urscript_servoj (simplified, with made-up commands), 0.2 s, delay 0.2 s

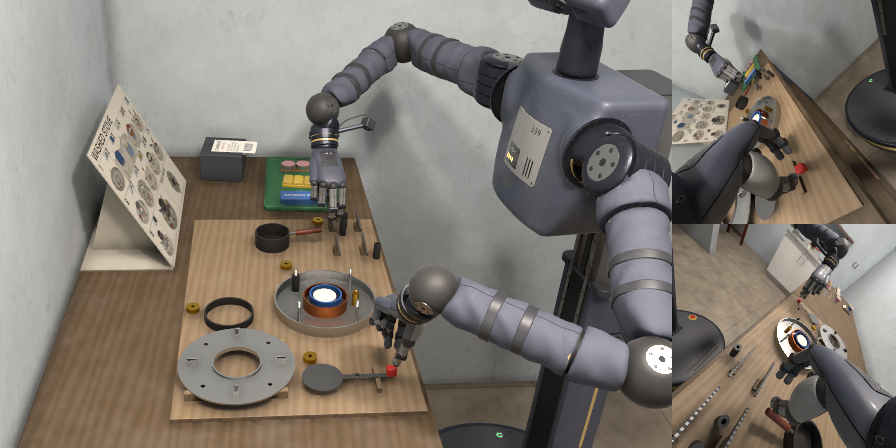R joints 92 73 -110 114 117 -50 -63, 414 -249 964, 2 0 -100, 5 100 0, 26, tips 15 26 124, 24 67 126, 6 67 125, -10 41 65, -21 39 59. L joints 26 59 -36 117 90 -70 -63, 412 203 937, 17 -3 -98, 14 99 -1, 28, tips 15 -25 125, 24 -68 125, 6 -67 125, -10 -40 66, -21 -39 59. Torso joints 754. Base. Camera 798 1145 1732, -24 -84 -48, -97 24 5
right: servoj([1.6116, 1.2740, -1.9281, 1.9819, 2.0372, -0.8661, -1.0988])
right: rq_move(187)
right: set_thumb([0.015, 0.026, 0.124])
right: set_index([0.024, 0.067, 0.126])
right: set_middle([0.006, 0.067, 0.125])
right: set_ring([-0.010, 0.041, 0.065])
right: set_little([-0.021, 0.039, 0.059])
left: servoj([0.4616, 1.0215, -0.6225, 2.0354, 1.5718, -1.2271, -1.1039])
left: rq_move(182)
left: set_thumb([0.015, -0.025, 0.125])
left: set_index([0.024, -0.068, 0.125])
left: set_middle([0.006, -0.067, 0.125])
left: set_ring([-0.010, -0.040, 0.066])
left: set_little([-0.021, -0.039, 0.059])
set_torso([0.754])
set_base([0.000, 0.000, 0.0000])

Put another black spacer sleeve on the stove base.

right: servoj([1.5363, 1.3763, -1.9109, 1.9182, 2.1223, -1.0785, -1.5035])
right: set_index([0.024, 0.066, 0.126])
right: set_little([-0.021, 0.038, 0.059])
left: servoj([0.4610, 1.0216, -0.6226, 2.0339, 1.5721, -1.2268, -1.1056])
left: rq_move(183)
left: set_index([0.024, -0.068, 0.126])
